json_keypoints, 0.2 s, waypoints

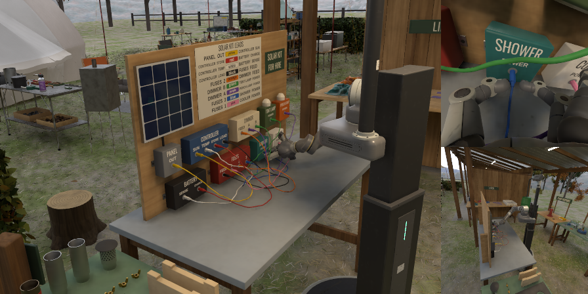R 693 -50 54, 91 19 -36, 27 -94 21, 17, tips 0 -21 158, 30 125 157, 0 19 160, -30 125 157. Base. Camera -923 1365 851, 78 -53 -33, -57 -82 -4
{"arm": {"points": [583.1, -72.3, 98.0, 687.6, -32.6, 50.6, 697.7, -67.3, 58.2], "thumb": [0.0, -21.1, 158.0], "index": [30.3, 124.6, 156.7], "middle": [0.0, 19.1, 160.2], "ring": [-30.3, 124.7, 156.9]}, "base": [0.0, 0.0, 0.000]}

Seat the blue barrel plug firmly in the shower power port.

{"arm": {"points": [583.2, -71.8, 96.5, 688.8, -36.1, 49.8, 696.7, -63.0, 55.8], "thumb": [0.0, -16.6, 158.0], "index": [30.3, 124.5, 156.5], "middle": [0.0, 14.1, 160.2], "ring": [-30.3, 124.6, 157.0]}, "base": [0.2, 0.0, 0.001]}
